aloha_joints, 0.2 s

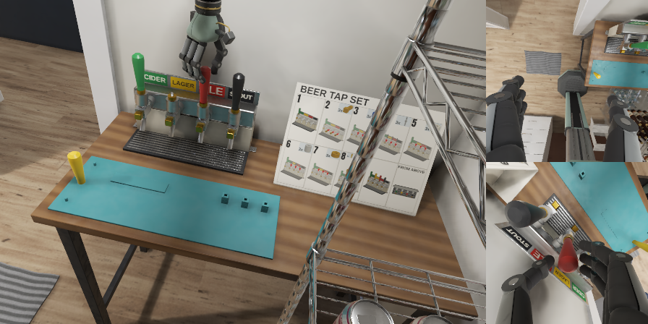R joints 106 33 -129 64 -68 24 -23, 649 -366 284, 0 -1 -100, -81 59 0, 39, tips 0 -29 145, 23 27 147, 0 28 146, -23 27 147. L joints 143 19 -128 93 -72 48 -115, 536 144 543, 0 0 -100, 0 -100 0, 126, tips 0 76 145, 23 -74 147, 0 -74 147, -23 -74 147. Torso joints 898. Base. Camera -111 -552 671, 75 5 -66, 17 -98 12
[2.498, 0.333, -2.232, 1.629, -1.256, 0.839, -2.008, 1.00, 0.000, 0.076, 0.145, 0.023, -0.074, 0.147, 0.000, -0.074, 0.147, -0.023, -0.074, 0.147, 1.851, 0.582, -2.252, 1.117, -1.194, 0.425, -0.406, 0.31, 0.000, -0.029, 0.145, 0.023, 0.027, 0.147, 0.000, 0.028, 0.146, -0.023, 0.027, 0.147, 0.898, 0.000, 0.000, 0.000]

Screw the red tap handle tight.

[2.499, 0.332, -2.233, 1.628, -1.257, 0.841, -2.009, 1.00, 0.000, 0.076, 0.145, 0.023, -0.074, 0.147, 0.000, -0.074, 0.147, -0.023, -0.074, 0.147, 1.861, 0.573, -2.280, 1.116, -1.176, 0.450, -0.858, 0.31, 0.000, -0.030, 0.144, 0.023, 0.027, 0.147, 0.000, 0.028, 0.146, -0.023, 0.027, 0.147, 0.897, 0.000, 0.000, 0.000]
